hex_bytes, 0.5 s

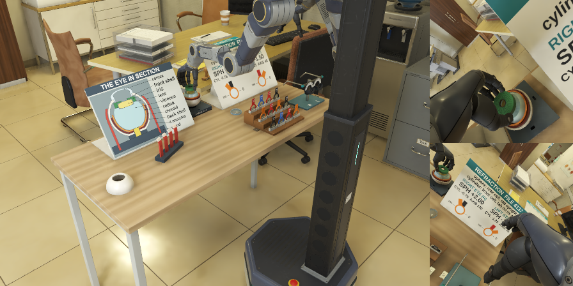R 332 542 1841, 0 100 0, -76 0 65, 96, tips 15 -12 123, 21 106 124, 4 106 125, -13 107 122, -28 104 102. L -131 762 1769, 0 100 0, 55 0 -83, 46, tips 15 -16 124, 21 -76 126, 3 -77 126, -12 -70 122, -27 -72 109. Base. Camera 891, -1 52 85, 100 2 0

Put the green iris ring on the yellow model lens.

8008008008008008000008008008008008008008008008008008008008008008007F27FC86E82A82A802AD3800800800800800800800800800800800800800800800800800800
